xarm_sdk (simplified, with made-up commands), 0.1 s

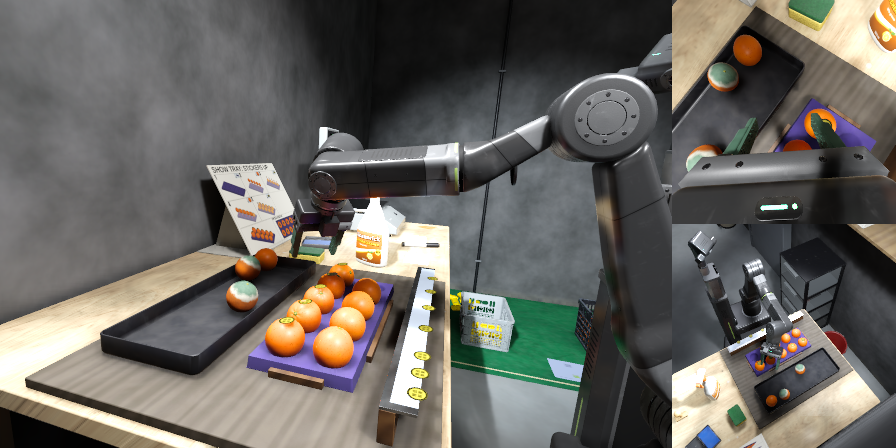R -54 -631 114, -35 -35 -87, -71 71 0, 76. Base. Camera 628 -317 319, -91 -36 -19, -37 93 5
arm.set_servo_cartesian([-54.4, -631.4, 114.3, 180.0, -29.8, -134.9])
arm.set_gripper_position(584)
base.move(0.0, 0.0, 0.0)

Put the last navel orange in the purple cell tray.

arm.set_servo_cartesian([-69.9, -679.2, 115.4, 180.1, -30.2, -134.9])
base.move(-0.2, 0.0, 0.0)
